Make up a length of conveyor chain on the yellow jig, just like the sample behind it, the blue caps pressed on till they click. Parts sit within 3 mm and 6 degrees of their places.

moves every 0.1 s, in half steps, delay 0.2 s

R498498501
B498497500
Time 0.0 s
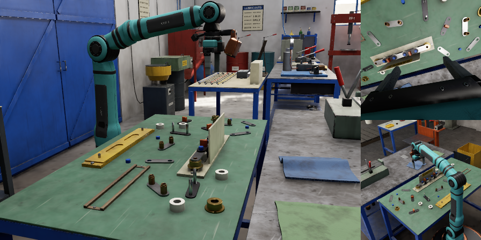C514 R535534589500600500539500592110

B492490500
B484479500
B475469500
B469460500
B464454500
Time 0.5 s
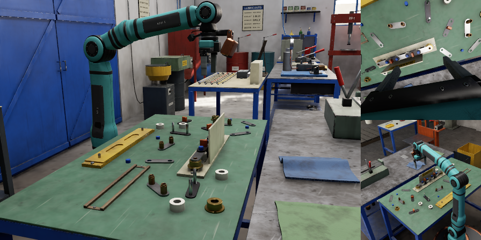C514 R530534586500600500539500592110

B460450500
B458448500
B459448500
B462451500
B466456500
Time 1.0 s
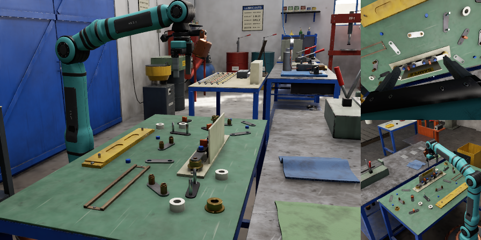C514 R502534571500600500539500592110

B471463500
B478472499
B486482499
hold
hold
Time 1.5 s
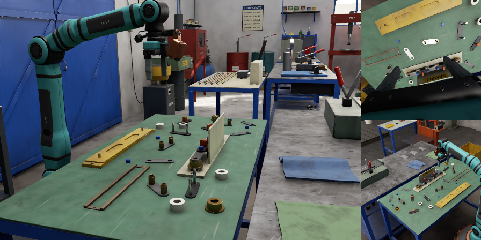C514 R480534558500600500539500592110

hold
hold
R497496502
R500492509500494500500
R505488520500486500500
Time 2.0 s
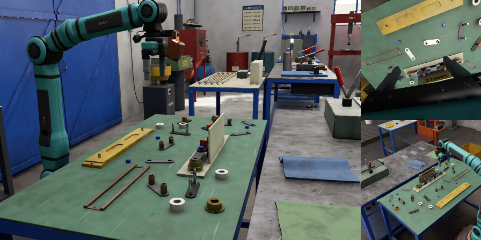C514 R480534558500600500539500592110

R510492534500476500500
R515498547500470500500
R518510556500462500500
R520520564500458500500
R521528569502454499500
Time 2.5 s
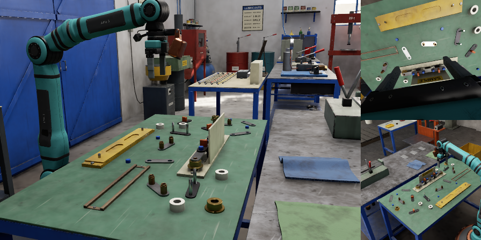C514 R482533564500600500526500597110

R521532569502454499500
R521536569502454499500
R521540569500454500500
R521544569500452500500
R521546569502454499500
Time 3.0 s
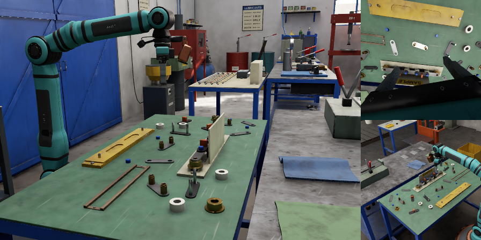C514 R487540578500600500492500600110

R522550568502454499500
R522552568502454499500
R521556566502454499500
R520560567502454499500
R520564567502454499500
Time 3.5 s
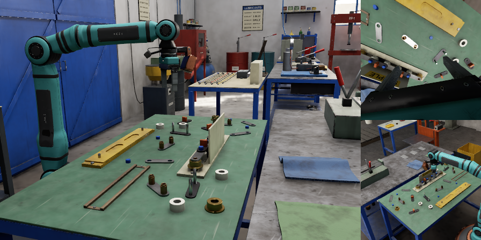C514 R491551592499600500459500591110

R521568569500452500500
R522572568500452500500
R522576568502454499500
R522586568502454499500
R520592564502456499500
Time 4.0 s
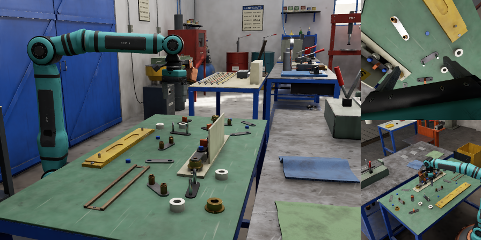C514 R496564605499600499432500574110

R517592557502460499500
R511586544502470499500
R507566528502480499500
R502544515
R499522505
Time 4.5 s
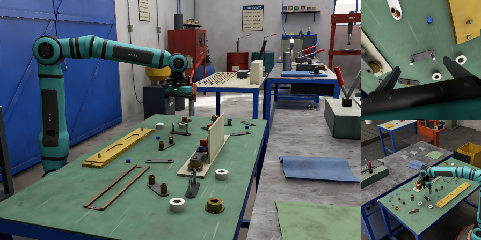C514 R500585619500600500412500548110

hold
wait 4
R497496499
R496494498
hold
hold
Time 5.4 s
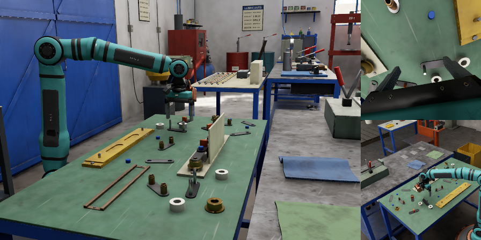C514 R501589620500600500411500546110

hold
R494492517500502500500
R490488538500504500500
R484490564500506500500
R482498577500508500500
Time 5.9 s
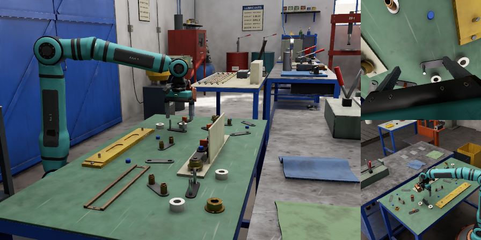C514 R500588621500600500411500547110

R483506567500508500500
R487508549
R492506526
hold
hold
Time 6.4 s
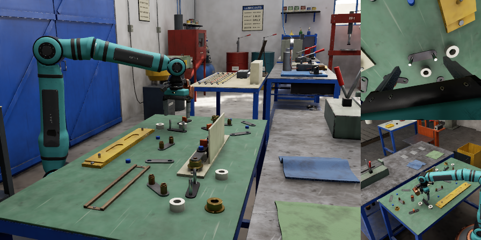C514 R497589634500600500414500551110

hold
R497520499
R496542500500502500500
R496556500
R497552502
R497536499
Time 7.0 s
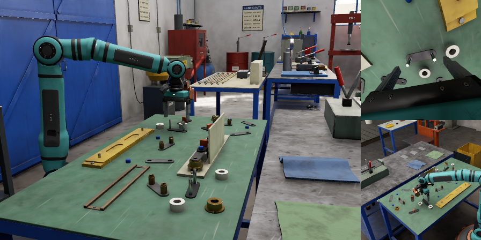C514 R497592635500600500414500551110

R497522499
R497510499
hold
hold
R497496499499500498466
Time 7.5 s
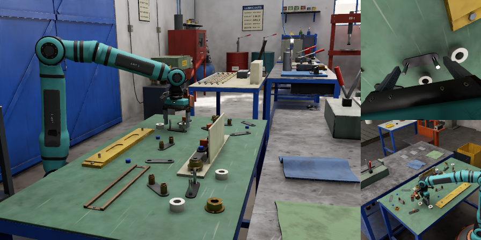C514 R497600635499600500414500552110

hold
hold
hold
hold
hold
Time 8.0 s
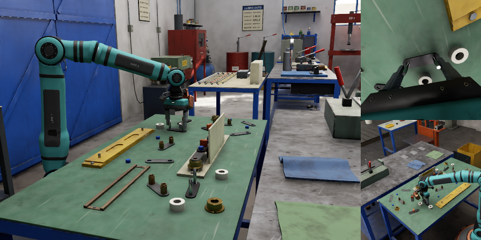C514 R497600635500600500414500551085

R495480496500504500500
R488464491500508500500
R475450480502518499500
R460448470502528499500
R449452460500538500500
R442458455500544500500
R438466452498546501500
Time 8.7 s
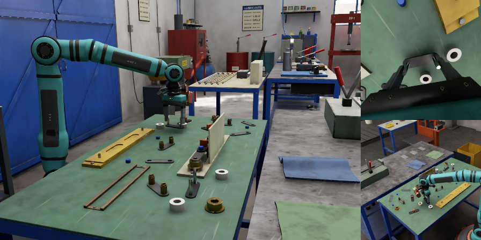C514 R494594633500600500419500559084

R438472452500546500500
R437476451500546500500
R438480452500548500500
R437484451498548501500
R438488452498548501500
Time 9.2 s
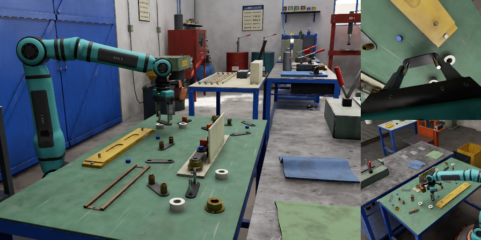C514 R482588623500600500443500582084

R438492452498546501500
R438492452500546500500
R438496452500546500500
R438500452500546500500
R438504452498548501500
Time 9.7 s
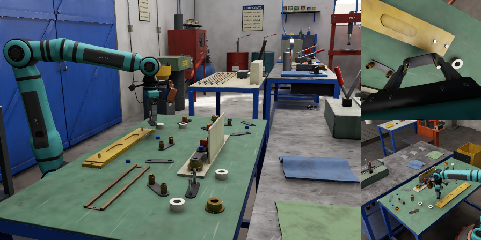C514 R469586613500600500475500597084

R438508452498548501500
R438512452498548501500
R439516454500546500500
R448522461500538500500
R457524469497530499500
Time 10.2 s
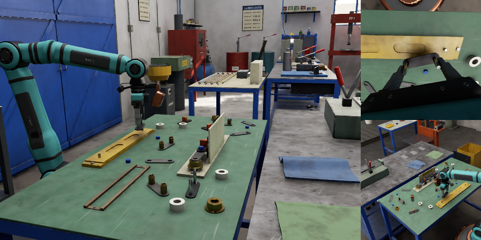C514 R456587602500600500510500600084

R474524483497518499500
R488520491
hold
R497504499
hold
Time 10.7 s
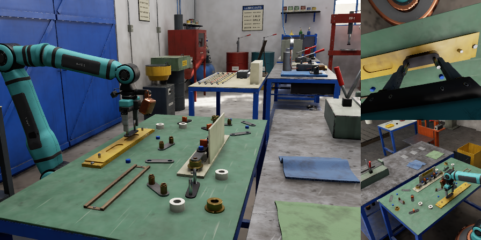C514 R448592596500600500530500595084

hold
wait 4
R499498503
hold
hold
hold
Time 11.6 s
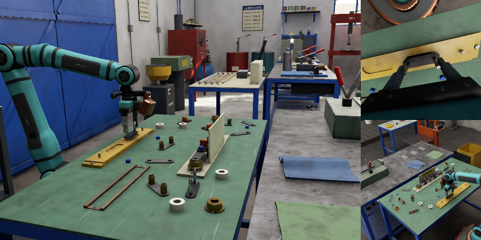C514 R448593596500600500530500595084

R500506504
R501512506500502500500
R501516506
R499512503
R497510502
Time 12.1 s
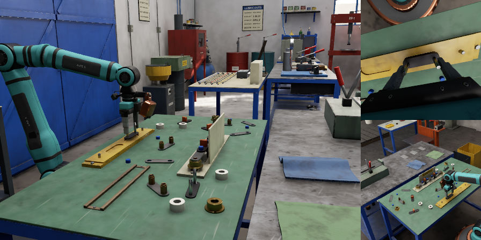C514 R449595597500600500531500595084

R497510502
R498508501
hold
hold
hold
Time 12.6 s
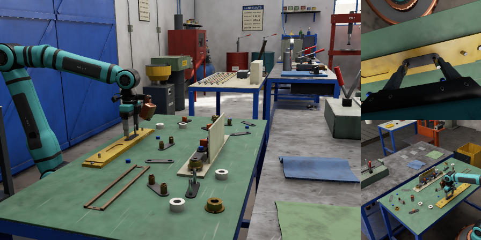C514 R449597597500600500531500595084

R498500501500500500511
hold
hold
hold
R498488501
R498472501
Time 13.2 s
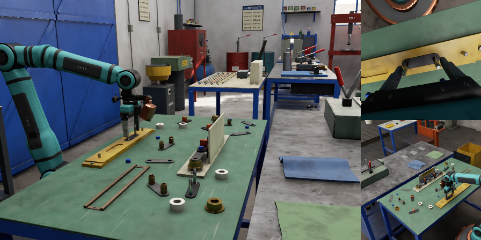C514 R449598597500600500531500595095

R500448496
R505428488
R518428462500498500515
R534446430
R548468399500498500500
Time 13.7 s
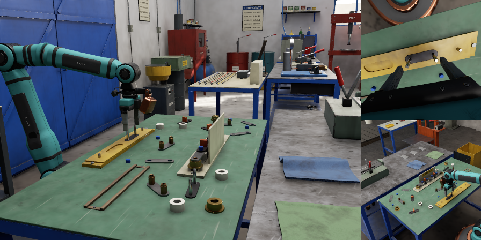C514 R449589596500600500531500595095

R556480383500498500500
R557486378500496500500
R556488376
R558492375498496501500
R559494377497496499500
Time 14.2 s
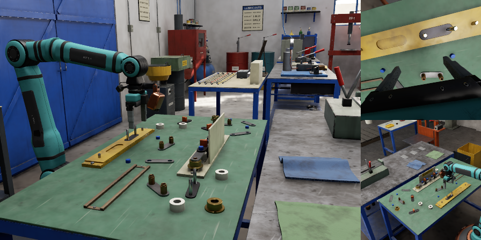C514 R459583577500600501529499596110

R559496377497496499500
R557496378497496499500
R557498378
R559498377498496501500
R559500377
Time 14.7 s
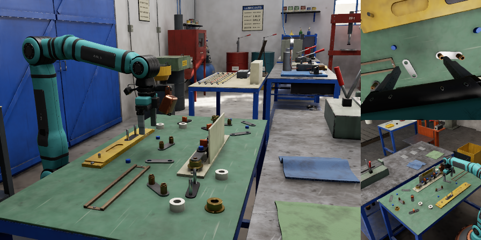C514 R473582548500600501526500596110

R559500377500496500500
R557502378499496498500
R557504378
R557506378497496499500
R558506380
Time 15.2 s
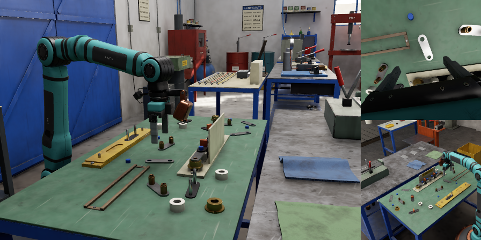C514 R486582522500600501524499597110

R558508380498496501500
R556508381
R556512381500496500500
R556514381499496498500
R554518389
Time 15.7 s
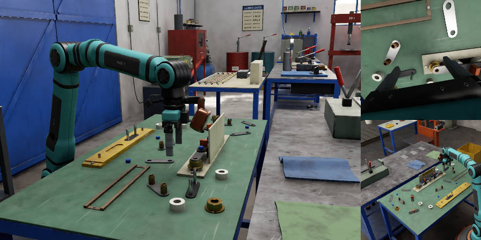C514 R498584496499600501521500598110

R548520402
R536520426498498501500
R522520450
R513514474
R506506490499500498500
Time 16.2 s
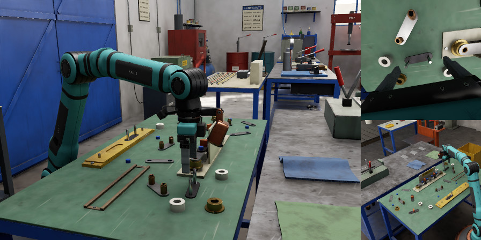C514 R509588475499600501519500598110

hold
hold
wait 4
R499496505
hold
hold
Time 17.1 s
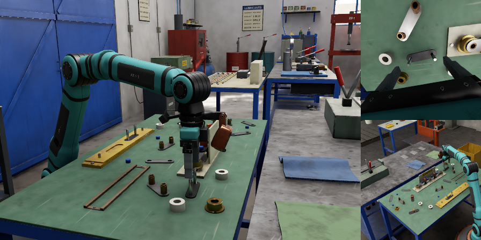C514 R510590472500600500519500598110

hold
hold
R501518502
R502540503500502500500
R502554503
R502550503
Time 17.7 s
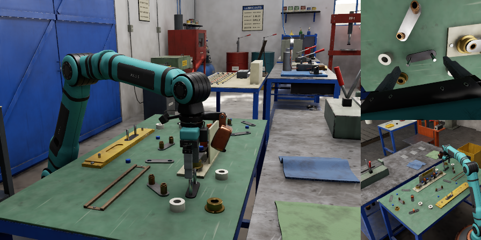C514 R510591473500600500519500598110

R499534503
R499520503
R499508503
hold
hold
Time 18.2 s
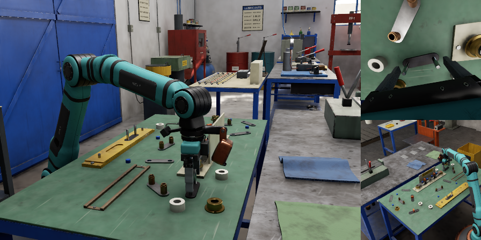C514 R511600473500600500520500598110

R498498501500500500466
hold
hold
hold
hold
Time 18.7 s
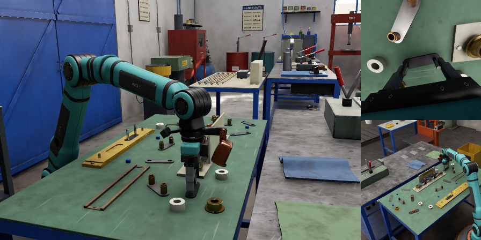C514 R511601473500600500520500598085

hold
R494480510
R486462520
R468446541
R448442562500502500500
R431446585500504500500
R418452599
R413460609500504500500
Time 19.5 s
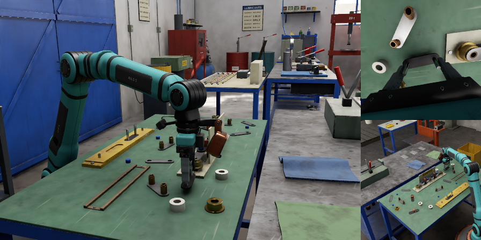C514 R506594478500600500520500598084

R409468611500504500500
R408474612500504500500
R408478612500504500500
R409482614500504500500
R407486615500504500500
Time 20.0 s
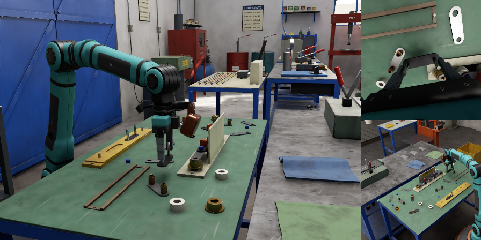C514 R488587500500600500523500597084

R407490615501504502500
R406492613501504502500
R409496614501504502500
R409500614500504500500
R407504615500504500500
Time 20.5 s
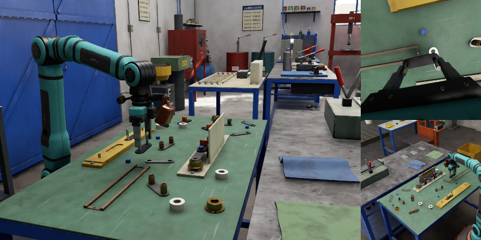C514 R468585523500600500526500597084

R406508613
R408514612500504500500
R410522609
R423526592503504501500
R441528570
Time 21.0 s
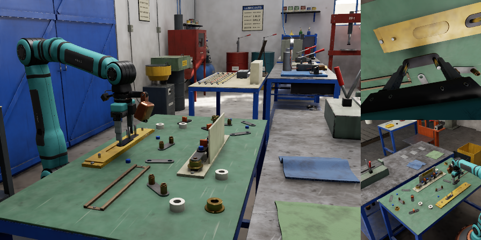C514 R449586547500600499529501596084

R464526541
R484522521
R493512508500500500500
hold
hold
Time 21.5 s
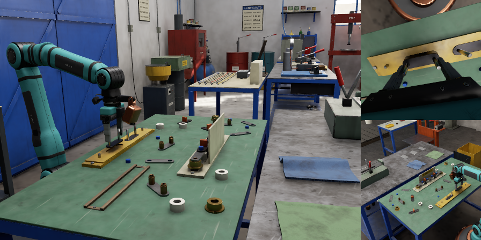C514 R437593561500600500530500595084

hold
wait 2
R499498498
hold
hold
R497498499
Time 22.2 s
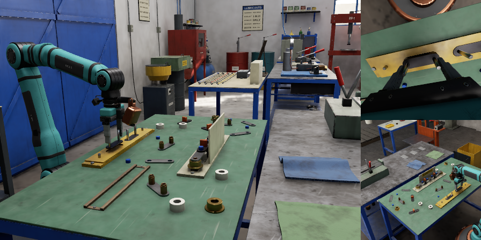C514 R437593561500600500530500595084

hold
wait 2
R499506503
R499514503
R499522503
R498522501
